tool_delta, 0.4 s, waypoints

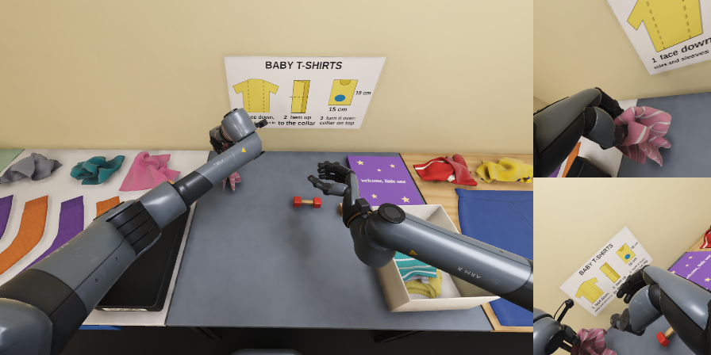R 137 447 406, -75 17 63, 64 -1 77, 30, tips 17 23 123, 26 70 125, 6 70 125, -15 70 121. L -137 540 605, -5 99 8, 63 10 -77, 0, tips 18 -45 120, 25 -62 125, 6 -62 125, -13 -55 121. Base. Head 0 49. Camera 748, 0 75 66, 100 0 0

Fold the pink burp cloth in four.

R500500500500500500499t500500500i500500500m500501500 L500512452507504507499t503479490i498519492m500510496r500500500 B500500500 E500500
